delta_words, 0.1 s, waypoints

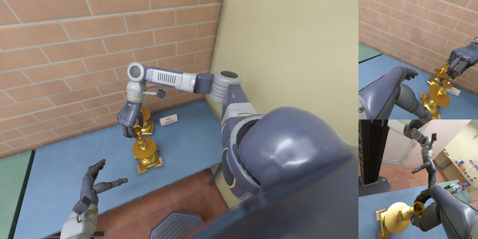R -176 488 339, 1 100 0, -45 1 -89, 27, tips 16 24 124, 24 66 126, 6 67 125, -10 43 56, -22 42 51. L -243 520 182, 43 55 72, 84 6 -54, 96, tips 15 12 123, 21 -106 124, 4 -106 125, -13 -107 122, -28 -104 102. Base. Camera 762, 0 77 64, 100 0 0

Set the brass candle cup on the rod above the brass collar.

R right 1 down 6 near 2 close 15t501515497i499491497m500496498r500499500l501499501 L right 0 tipaway 0 B500500500
